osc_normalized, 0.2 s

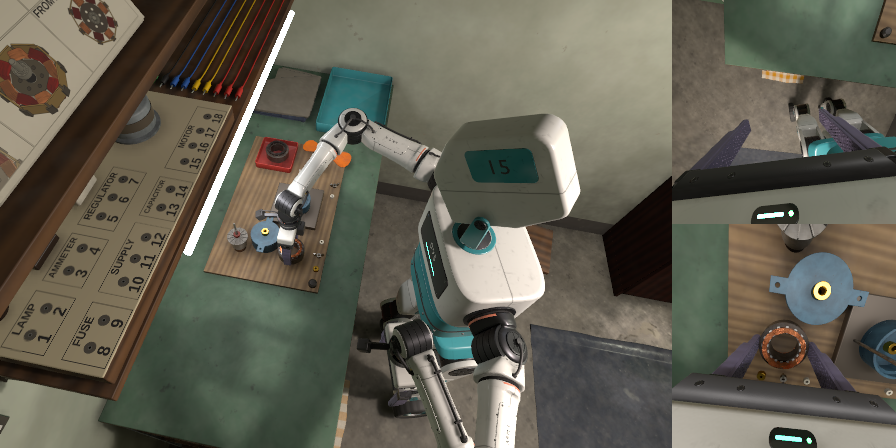R 496 -213 892, 0 0 -100, -26 -97 0, 88. L 272 240 1080, 0 0 -100, 0 -100 0, 128. Base. Camera 485 462 2103, -10 -53 -84, -99 9 6

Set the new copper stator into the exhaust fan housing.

[0.000, 0.000, 0.056, 0.000, 0.000, 0.000, -0.21, 0.000, 0.000, 0.000, 0.000, 0.000, 0.000, -1.00, 0.000, 0.000, 0.000]
